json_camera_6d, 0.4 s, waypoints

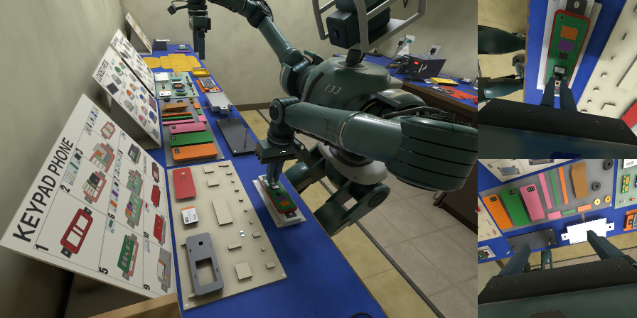R -151 -404 875, -5 81 59, -30 -58 76, 110. L 98 52 671, -6 80 60, -95 14 -28, 11. Base. Camera 480, 5 -80 -59
{"right": {"position": [-0.151, -0.404, 0.875], "rotation": [-0.953, 0.135, -0.270, -0.297, -0.577, 0.761], "gripper": 0.110}, "left": {"position": [0.098, 0.052, 0.671], "rotation": [0.309, 0.583, -0.752, -0.949, 0.139, -0.283], "gripper": 0.011}, "base": [0.000, 0.000, 0.000]}

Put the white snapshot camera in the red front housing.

{"right": {"position": [-0.151, -0.404, 0.875], "rotation": [-0.953, 0.135, -0.270, -0.297, -0.578, 0.760], "gripper": 0.110}, "left": {"position": [0.102, 0.060, 0.677], "rotation": [0.310, 0.580, -0.754, -0.949, 0.143, -0.280], "gripper": 0.010}, "base": [0.000, 0.000, 0.000]}
